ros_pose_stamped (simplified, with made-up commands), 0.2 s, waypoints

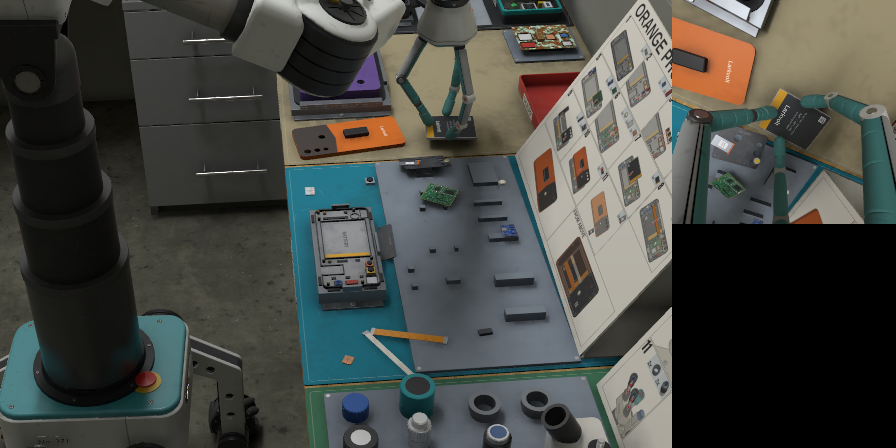R 564 92 27, -1 0 -100, 100 -3 -1, 42, tips 0 -16 197, 30 12 199, -32 12 200. Base. Camera 343 -1325 958, 3 78 -62, 100 -5 0
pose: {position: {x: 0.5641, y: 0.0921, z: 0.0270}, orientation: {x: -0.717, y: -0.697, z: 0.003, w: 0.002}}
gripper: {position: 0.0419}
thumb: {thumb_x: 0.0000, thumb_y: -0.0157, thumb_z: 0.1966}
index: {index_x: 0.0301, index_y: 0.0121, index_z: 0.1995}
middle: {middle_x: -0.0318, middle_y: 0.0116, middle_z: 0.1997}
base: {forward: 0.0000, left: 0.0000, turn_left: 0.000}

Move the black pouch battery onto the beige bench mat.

pose: {position: {x: 0.5661, y: 0.0935, z: 0.0161}, orientation: {x: -0.692, y: -0.722, z: -0.001, w: 0.002}}
gripper: {position: 0.0271}
thumb: {thumb_x: 0.0000, thumb_y: -0.0165, thumb_z: 0.1972}
index: {index_x: 0.0138, index_y: 0.0087, index_z: 0.1959}
middle: {middle_x: -0.0152, middle_y: 0.0081, middle_z: 0.1963}
